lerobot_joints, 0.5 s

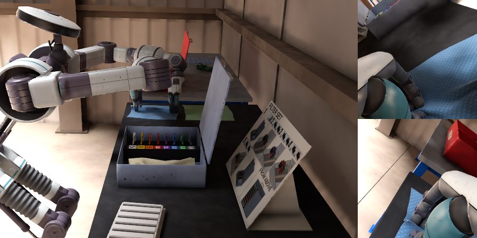R joints 134 -1 -100 107 81 -43 24, 459 372 870, 0 1 -100, 0 100 1, 9, tips 22 46 151, 30 77 154, 6 76 154. L joints 123 73 -90 101 123 -72 -68, 651 360 869, 0 -1 -100, 1 100 -1, 7, tips 22 -46 151, 30 -72 153, 6 -75 153. Torso joints 307. Base. Camera 593 -1654 1535, 4 94 -34, 100 -3 3
{"right_j1.pos": 133.7, "right_j2.pos": -0.7, "right_j3.pos": -99.9, "right_j4.pos": 107.0, "right_j5.pos": 81.0, "right_j6.pos": -42.7, "right_j7.pos": 24.1, "right_grip.pos": 8, "right_thumb_x.pos": 22.3, "right_thumb_y.pos": 46.4, "right_thumb_z.pos": 151.1, "right_index_x.pos": 29.5, "right_index_y.pos": 76.8, "right_index_z.pos": 154.3, "right_middle_x.pos": 6.3, "right_middle_y.pos": 75.7, "right_middle_z.pos": 153.5, "left_j1.pos": 122.5, "left_j2.pos": 72.6, "left_j3.pos": -89.9, "left_j4.pos": 101.3, "left_j5.pos": 123.3, "left_j6.pos": -72.0, "left_j7.pos": -68.3, "left_grip.pos": 6, "left_thumb_x.pos": 22.0, "left_thumb_y.pos": -46.2, "left_thumb_z.pos": 151.2, "left_index_x.pos": 29.6, "left_index_y.pos": -71.8, "left_index_z.pos": 152.6, "left_middle_x.pos": 5.8, "left_middle_y.pos": -75.5, "left_middle_z.pos": 153.1, "t1.pos": 307.0, "forward.pos": 0.0, "left.pos": 0.0, "turn_left.pos": 0.0}

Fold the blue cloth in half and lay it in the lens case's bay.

{"right_j1.pos": 133.5, "right_j2.pos": -0.9, "right_j3.pos": -100.2, "right_j4.pos": 106.6, "right_j5.pos": 81.2, "right_j6.pos": -42.8, "right_j7.pos": 23.6, "right_grip.pos": 0, "right_thumb_x.pos": 22.2, "right_thumb_y.pos": 50.0, "right_thumb_z.pos": 150.7, "right_index_x.pos": 29.5, "right_index_y.pos": 70.2, "right_index_z.pos": 152.4, "right_middle_x.pos": 6.3, "right_middle_y.pos": 74.2, "right_middle_z.pos": 153.4, "left_j1.pos": 122.1, "left_j2.pos": 72.5, "left_j3.pos": -90.0, "left_j4.pos": 101.2, "left_j5.pos": 123.4, "left_j6.pos": -71.7, "left_j7.pos": -68.6, "left_grip.pos": 0, "left_thumb_x.pos": 22.2, "left_thumb_y.pos": -51.4, "left_thumb_z.pos": 149.9, "left_index_x.pos": 29.5, "left_index_y.pos": -69.7, "left_index_z.pos": 152.7, "left_middle_x.pos": 5.8, "left_middle_y.pos": -73.0, "left_middle_z.pos": 152.8, "t1.pos": 306.8, "forward.pos": 0.0, "left.pos": -0.1, "turn_left.pos": 0.0}
